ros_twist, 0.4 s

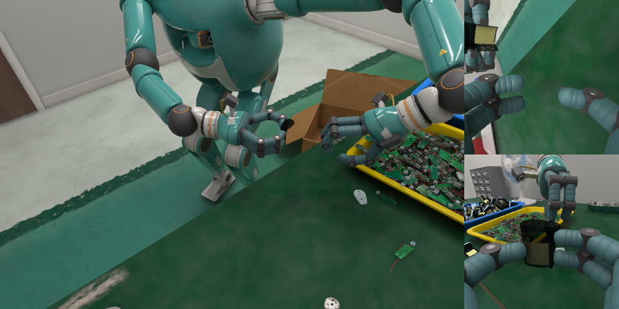R 410 438 127, -28 96 -1, 96 28 -1, 25, tips 0 -23 129, 12 19 131, -12 19 131. L 407 536 105, 20 -70 -69, -35 61 -71, 31, tips 0 25 130, 12 -23 131, -12 -23 130. Camera 889 628 545, -60 -42 -68, -51 86 -8

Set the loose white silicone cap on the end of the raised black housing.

right_twist: {linear: {x: 0.000, y: 0.000, z: 0.000}, angular: {x: 0.00, y: 0.00, z: 0.00}}
right_gripper: {position: 0.010}
right_thumb: {thumb_x: 0.000, thumb_y: 0.000, thumb_z: 0.000}
right_index: {index_x: 0.000, index_y: 0.000, index_z: 0.000}
right_middle: {middle_x: 0.000, middle_y: 0.000, middle_z: 0.000}
left_twist: {linear: {x: -0.007, y: 0.097, z: -0.056}, angular: {x: 0.89, y: 0.36, z: 0.16}}
left_gripper: {position: 0.031}
left_thumb: {thumb_x: 0.000, thumb_y: 0.000, thumb_z: 0.000}
left_index: {index_x: 0.000, index_y: 0.000, index_z: 0.000}
left_middle: {middle_x: 0.000, middle_y: 0.000, middle_z: 0.000}
